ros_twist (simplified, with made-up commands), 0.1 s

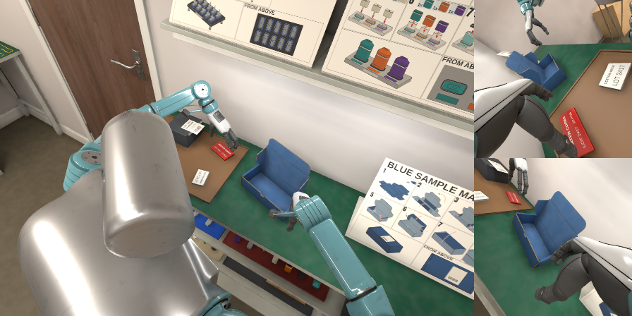R 472 -102 957, -6 5 -100, 88 48 -3, 62, tips 15 8 125, 21 85 125, 4 85 125. L 558 317 916, 7 -2 -100, -12 99 -3, 96, tips 15 12 123, 21 -105 124, 4 -107 125. Base. Camera 17 -292 1741, 48 46 -75, 72 -69 3

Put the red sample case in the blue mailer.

right_twist: {linear: {x: 0.000, y: 0.000, z: 0.000}, angular: {x: 0.00, y: 0.00, z: 0.00}}
right_gripper: {position: 0.062}
right_thumb: {thumb_x: 0.000, thumb_y: 0.000, thumb_z: 0.000}
right_index: {index_x: 0.000, index_y: 0.000, index_z: 0.000}
right_middle: {middle_x: 0.000, middle_y: 0.000, middle_z: 0.000}
left_twist: {linear: {x: 0.019, y: 0.029, z: -0.071}, angular: {x: 0.04, y: -0.05, z: -0.33}}
left_gripper: {position: 0.096}
left_thumb: {thumb_x: 0.000, thumb_y: 0.000, thumb_z: 0.000}
left_index: {index_x: 0.000, index_y: 0.000, index_z: 0.000}
left_middle: {middle_x: 0.000, middle_y: 0.000, middle_z: 0.000}
cmd_vel: {linear: {x: 0.000, y: 0.000}, angular: {z: 0.00}}
